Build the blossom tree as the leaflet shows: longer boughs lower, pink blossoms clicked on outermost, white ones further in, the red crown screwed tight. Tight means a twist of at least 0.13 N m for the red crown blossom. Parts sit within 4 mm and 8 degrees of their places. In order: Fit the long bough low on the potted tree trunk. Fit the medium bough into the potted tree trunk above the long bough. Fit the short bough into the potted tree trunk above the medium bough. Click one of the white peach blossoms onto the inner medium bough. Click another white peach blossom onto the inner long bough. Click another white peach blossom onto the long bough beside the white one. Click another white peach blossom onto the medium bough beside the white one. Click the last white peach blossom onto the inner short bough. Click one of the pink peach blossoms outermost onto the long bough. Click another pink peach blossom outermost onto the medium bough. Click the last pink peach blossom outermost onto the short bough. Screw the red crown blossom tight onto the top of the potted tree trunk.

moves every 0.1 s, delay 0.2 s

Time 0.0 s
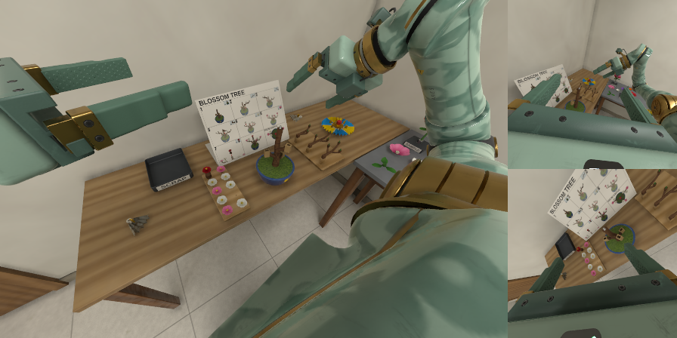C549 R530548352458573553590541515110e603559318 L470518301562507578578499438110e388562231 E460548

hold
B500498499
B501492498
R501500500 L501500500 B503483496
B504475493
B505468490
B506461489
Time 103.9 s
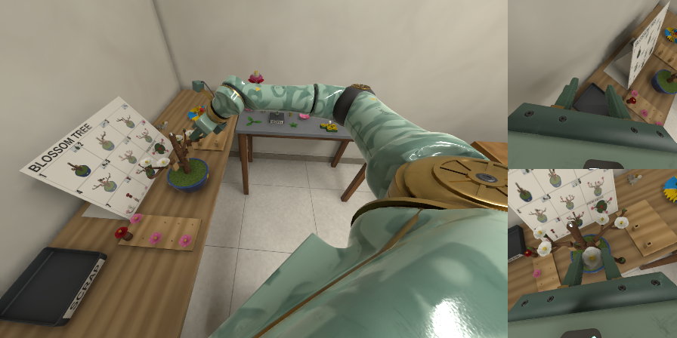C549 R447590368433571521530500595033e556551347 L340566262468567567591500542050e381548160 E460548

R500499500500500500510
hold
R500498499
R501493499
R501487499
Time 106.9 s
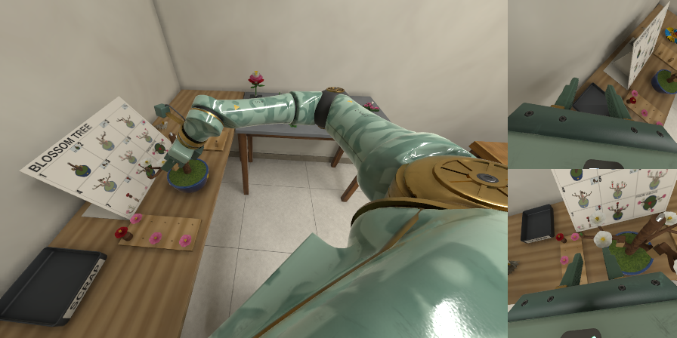C549 R433593334432573503504500600047e543552347 L340566262468567567591500543050e381548160 E460548

R484530460500488499500
R485532462500488499500
R486535465500488499500
R487538468500489499500
R489539474500491499500
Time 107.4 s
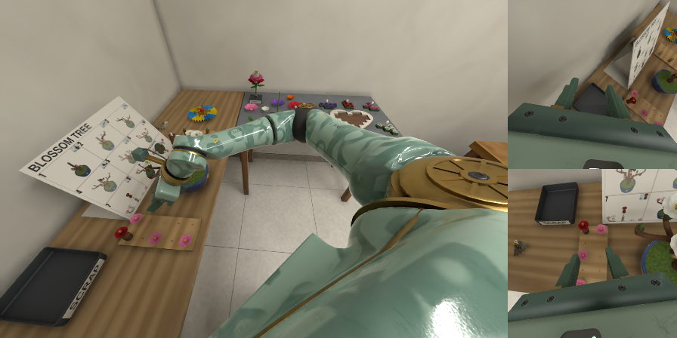C549 R424609312434574487481500598047e530561344 L340565262468567567591500543050e381548160 E460548

R492539480500493499500
R495531488500495500500
R498522495500496500500
R500511499
hold
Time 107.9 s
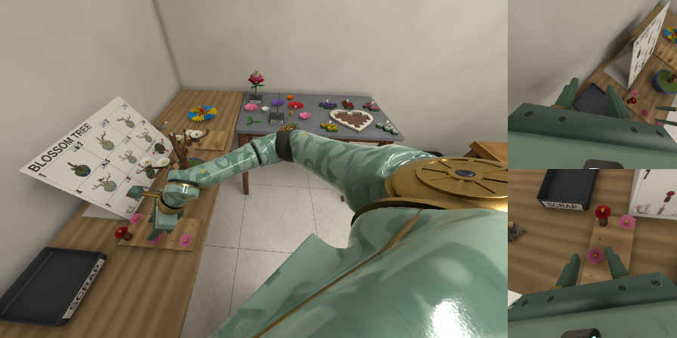C549 R419628301438575478467500594047e521572337 L341565262468567567591500543050e382548160 E460548

hold
R500499500
R499501500
R497509499
R494518498501500500500e492506493
R493522497
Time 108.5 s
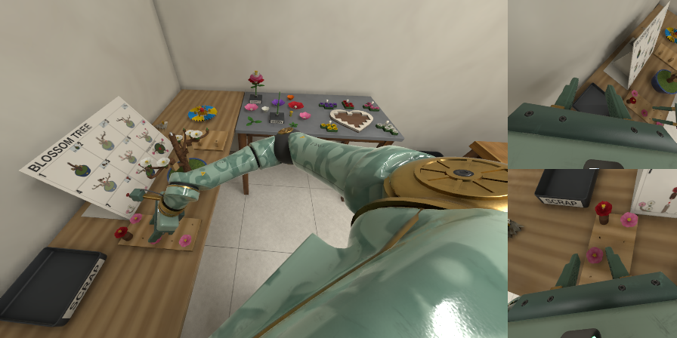C549 R419631301438575477466500594047e520573336 L340565262468567567591500542050e381548160 E460548

R493522498
R495520498
R497514499
R499508500
hold
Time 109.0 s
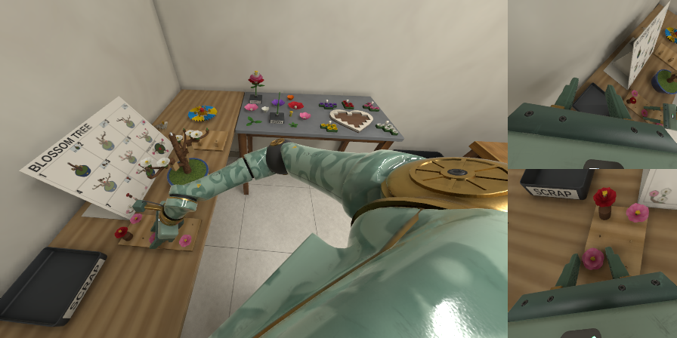C549 R415642300439576478466500594047e516578332 L340566262468567567591500543050e382548160 E460548

hold
R500499499500500500485
hold
hold
hold
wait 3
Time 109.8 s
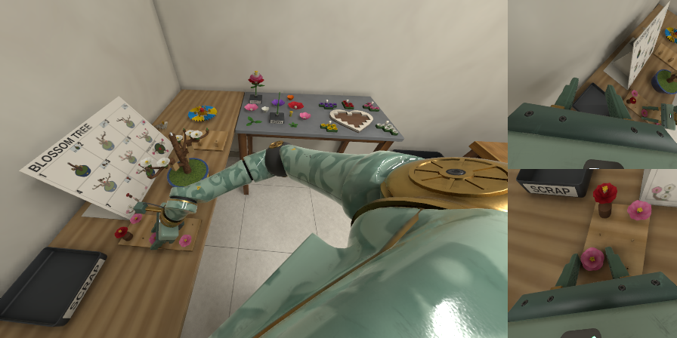C549 R415644300439576478466500594047e515579331 L340566262468567567591500542050e381548160 E460548

hold
hold
hold
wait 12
R501491500
R501480502
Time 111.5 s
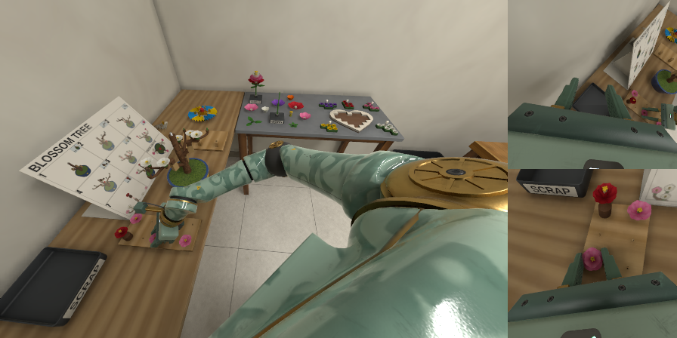C549 R415644300439576478466500594033e515579331 L340566262468567567591500542050e381548160 E460548

R504470507500501500500
R508464512
R511459517500501500500
R512458520500502500500
R513457521
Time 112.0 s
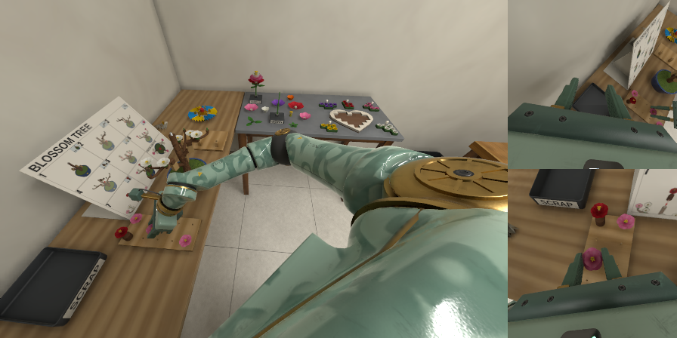C549 R417630304438576479467500594033e518573336 L340566262468567567591500542050e381548160 E460548

R513457521499502500500
R514458522e518473513
R514459523500502500500e518472512
R514458523500502500500
R514458522500502500500
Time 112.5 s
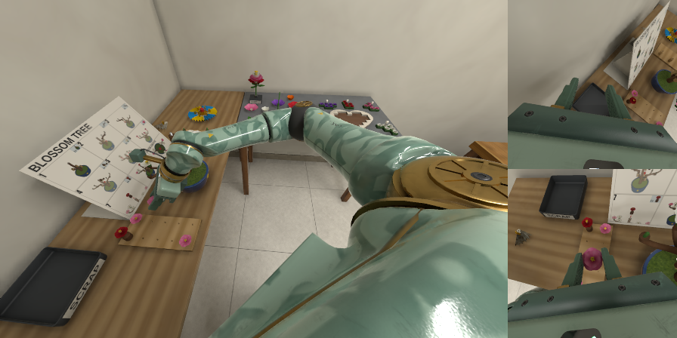C549 R424609315437576481470500596033e528559344 L340566262468567567591500542050e381548160 E460548

R514458522500502500500
R514459522
R512461521500501500500
R511464519500501500500
R509472514500501500500
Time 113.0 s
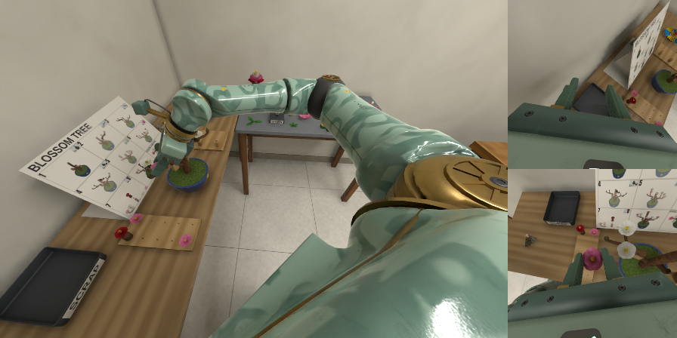C549 R431586327437576483474500597033e538546348 L340565262468567567591500542050e381548160 E460548

R506481510
R503491505
hold
hold
hold
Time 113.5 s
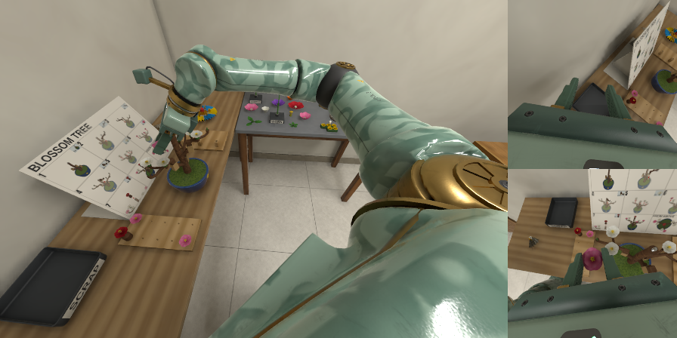C549 R435574334437576484475500597033e542540348 L340565262468567567591500542050e382548160 E460548

R500499499 B501499500
B504496500
B508492501
B512487501
B516483501
B520480501
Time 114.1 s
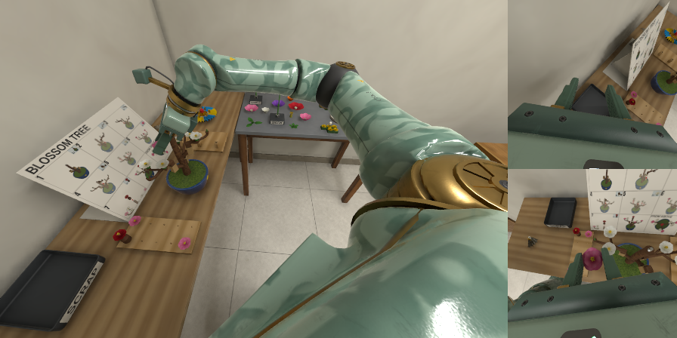C549 R435573334437576484475500597033e542540348 L341565262468567567591500542050e381548159 E460548

B522478501
B523476501
B524476501
B525475501
R500500500 B524476501
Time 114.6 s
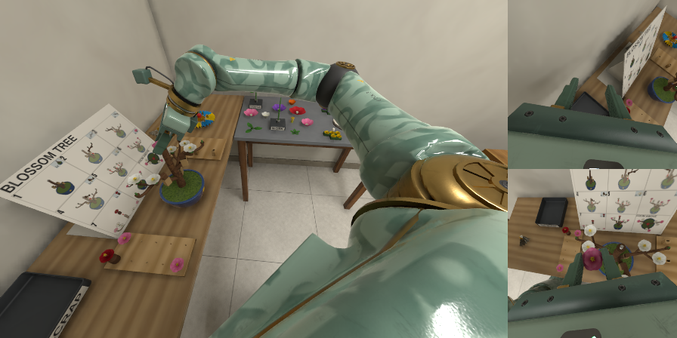C549 R435574334437576484475500597033e542540348 L341565262468567567591500542050e382548160 E460548

B522478501
B519480501
B517483501
B513487501
B509490500
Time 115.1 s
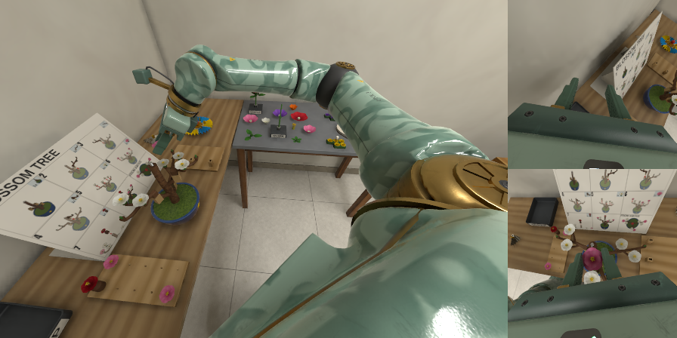C549 R435574334437576484475500597033e542540347 L341565262468567567591500542050e381548158 E460548

B505495500
hold
hold
hold
hold
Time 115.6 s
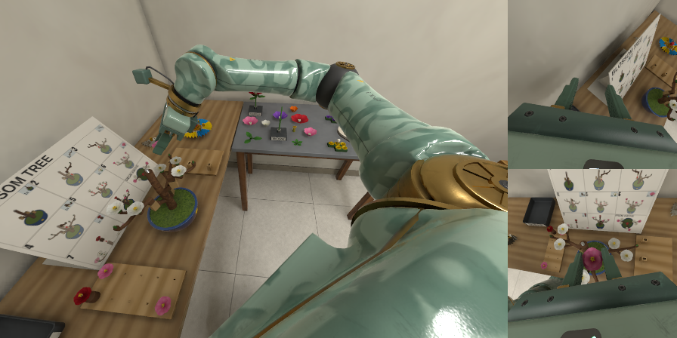C549 R435574334437576484475500597033e542540348 L340565262468567567591500543050e381548159 E460548

hold
E508501
E530503
E562507
E596511
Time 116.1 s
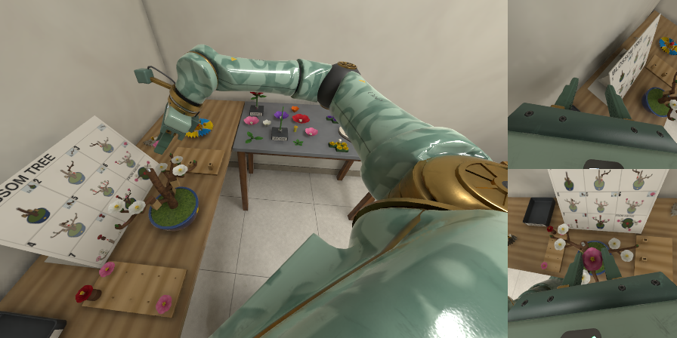C549 R437574335436576485477500597033e544540348 L341565265470567568591500541050e380548162 E461548

E621514
E634515
E632515
E615513
E585510
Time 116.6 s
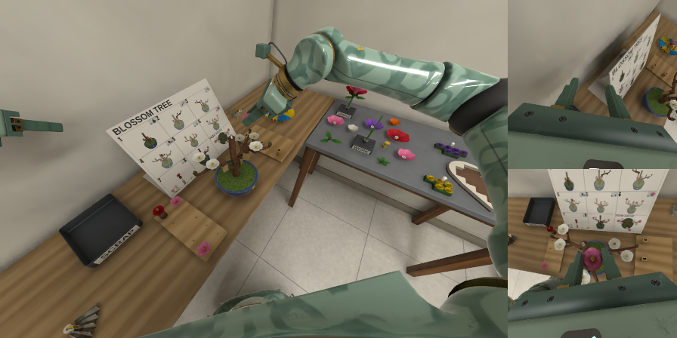C552 R492573352437576517525500597033e593539313 L374564335505567574600500494050e361547225 E489552

hold
hold
hold
hold
hold
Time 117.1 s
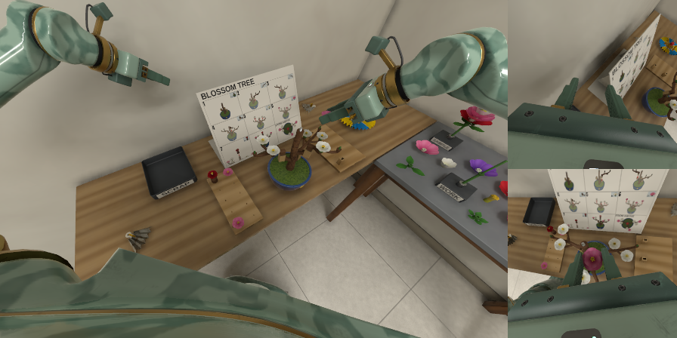C555 R543572344450576542564500577033e617538266 L429563378535567565588500452050e370546284 E514554

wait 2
R507501505500502500500
R515504512500504500500
R523516519500507500500
R528528525500509500500
R529535527500511500500
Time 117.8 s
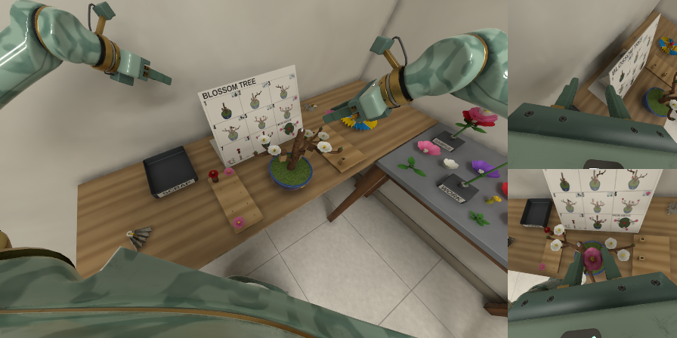C555 R547573346451576543566500575033e618539265 L430563378536567565587500451050e371546285 E514554

R527536528501513500500
R523536527501512500500
R520535526500510500500
R512527521500507500500
R504518515501505500500
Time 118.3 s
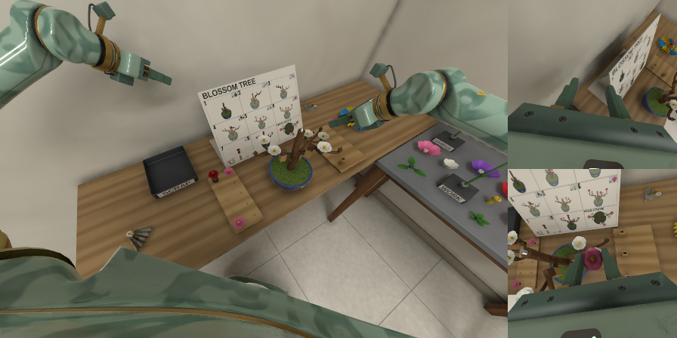C555 R561591361460575552580500560033e615547267 L430563378536567565587500451050e371546285 E514554

R500508508
hold
R500499500
hold
R499500501
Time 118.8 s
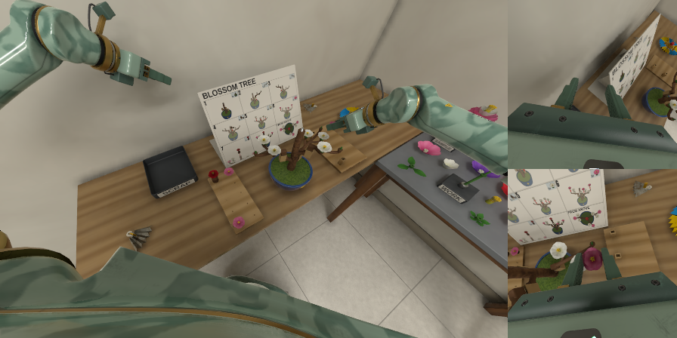C555 R564599368464575555584500554033e611552270 L430563378536567565587500451050e371546285 E514554

R495502507
R491504514
R488506518
R489507518
R492508513
R496509506
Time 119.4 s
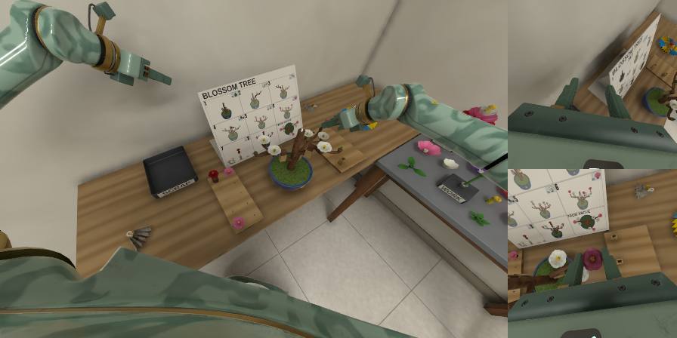C555 R561601372464575555584500554033e606553275 L430563378536567565587500451050e371546285 E514554

R499509502
R499507501
R500504500
R500501500
hold
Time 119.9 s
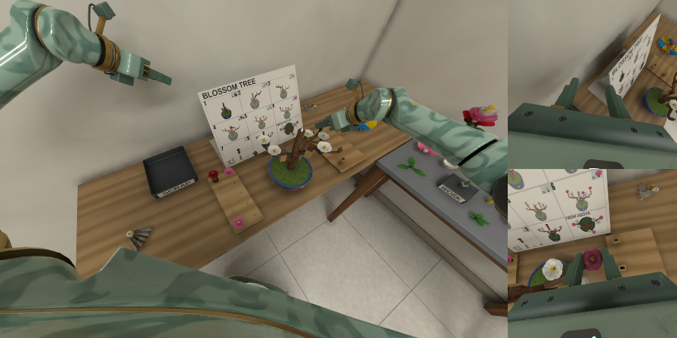C555 R558606377464575555584500554033e601556278 L430563378536567565587500451050e371546285 E514554

hold
R500499499500500500510
hold
hold
R500500500
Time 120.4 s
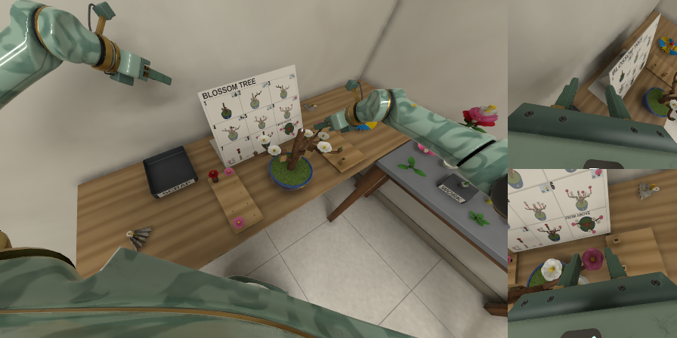C555 R558606377464575555584500554043e601556278 L430563378536567565587500451050e371546285 E514554

R500499500
R500493500
R500487499
R500485499
R500486499
R500491499
R500495500500500500460
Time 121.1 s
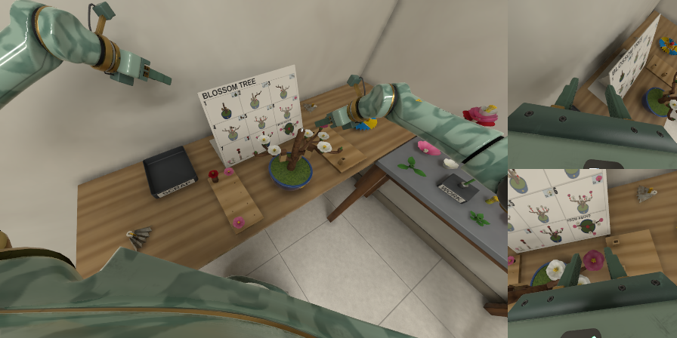C555 R558602377464575555584500554043e602554278 L430563378536567565587500451050e371546285 E514554

R500499500500500500460
R500502500500500500477
R500506499
R500508499
R500509500
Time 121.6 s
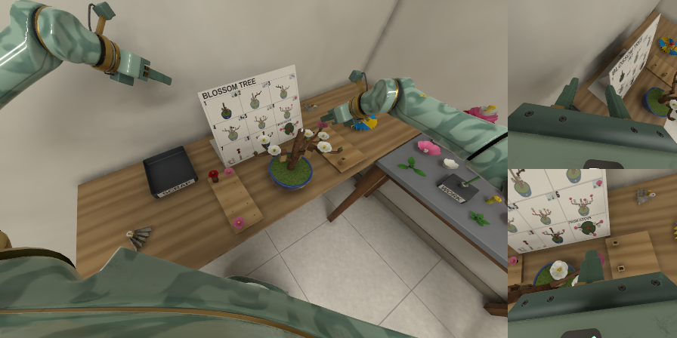C555 R558600377464575555584500554000e602553279 L430563378536567565587500451050e371546285 E514554

R499509499
R499511498
R499512498
R498511498
hold
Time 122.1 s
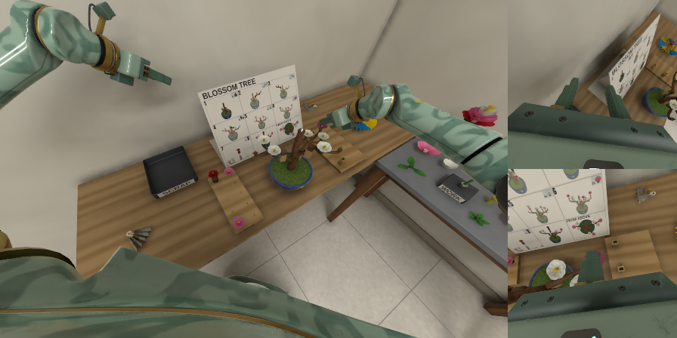C555 R558604378464575556584500554000e602555279 L430563379536567565587500451050e371546285 E514554

hold
R498498497 L507505494499501500500
R500486496498500500510 L515513487499503501500
R510474494499502500509 L521524481498506502500
R523466491500504500508 L525534477497508502497
